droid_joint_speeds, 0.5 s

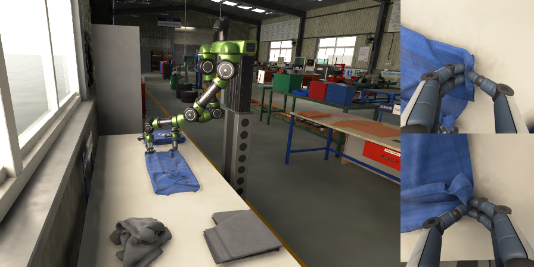R joints 1 -21 107 46 -79 94, 340 -135 17, 2 10 -99, -20 -97 -11, 0, tips 0 -5 141, 12 8 144, -12 5 143. L joints -35 31 46 26 -56 127, 541 -139 18, -3 13 -99, 21 -97 -14, 1, tips 0 8 141, 12 -11 145, -12 -9 144. Torso joints 718. Base. Camera 763 1803 746, -30 -91 -28, -95 30 3

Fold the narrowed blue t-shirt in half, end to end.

[-0.05, -0.02, 0.11, -0.03, -0.04, 0.11, 1.00, 0.000, 0.000, 0.000, 0.000, 0.000, 0.000, 0.000, 0.000, 0.000, 0.01, -0.08, 0.25, -0.03, -0.14, 0.06, 1.00, 0.000, 0.000, 0.000, 0.000, 0.000, 0.000, 0.000, 0.000, 0.000, 0.000, 0.000, 0.000, 0.000]
